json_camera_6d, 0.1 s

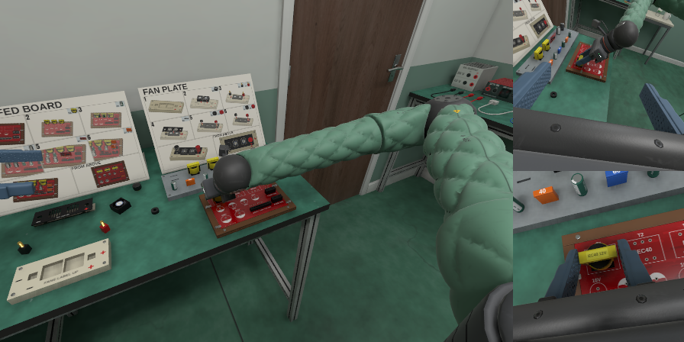R -113 62 749, -29 26 92, 90 -26 35, 47. L -400 0 440, 84 -7 55, 51 48 -72, 110. Base. Camera 541, 0 -80 -59
{"right": {"position": [-0.113, 0.062, 0.749], "rotation": [-0.332, -0.929, 0.162, 0.899, -0.259, 0.354], "gripper": 0.047}, "left": {"position": [-0.400, 0.000, 0.440], "rotation": [0.213, -0.876, -0.432, 0.506, 0.477, -0.718], "gripper": 0.110}, "base": [0.000, 0.000, 0.000]}

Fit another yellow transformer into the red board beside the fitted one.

{"right": {"position": [-0.113, 0.060, 0.747], "rotation": [-0.331, -0.930, 0.161, 0.899, -0.259, 0.354], "gripper": 0.057}, "left": {"position": [-0.400, 0.000, 0.439], "rotation": [0.214, -0.876, -0.433, 0.507, 0.478, -0.717], "gripper": 0.110}, "base": [0.000, 0.000, 0.000]}
